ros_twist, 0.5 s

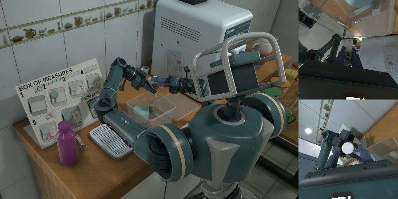R 504 -17 245, 78 61 -15, 36 -62 -70, 60. L 514 -16 191, -44 -70 -56, 85 -53 -1, 19. Base. Camera -430 598 956, 68 -43 -59, -49 -87 6

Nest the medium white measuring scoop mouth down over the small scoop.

right_twist: {linear: {x: 0.001, y: 0.001, z: 0.000}, angular: {x: 0.00, y: 0.00, z: 0.00}}
right_gripper: {position: 0.024}
left_twist: {linear: {x: 0.000, y: 0.000, z: 0.000}, angular: {x: 0.00, y: 0.00, z: 0.00}}
left_gripper: {position: 0.010}
cmd_vel: {linear: {x: 0.000, y: 0.000}, angular: {z: 0.000}}
